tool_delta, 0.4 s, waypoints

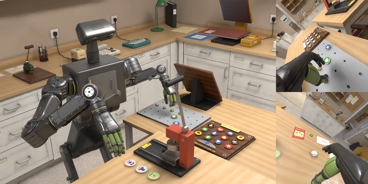R -123 708 1107, 0 100 0, 59 0 -80, 96, tips 15 -12 123, 21 106 124, 4 106 125, -13 107 122, -28 104 102. L 165 935 1933, 0 100 0, -55 0 84, 34, tips 15 -23 125, 24 -71 125, 6 -71 125, -10 -40 66, -21 -39 60. Base. Camera 1822, -2 40 92, 100 4 0

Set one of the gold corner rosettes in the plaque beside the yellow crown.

R500500500t500500500 L490641522500500475501t500500500i500501500m500500500r500500500l500500500 B500500500
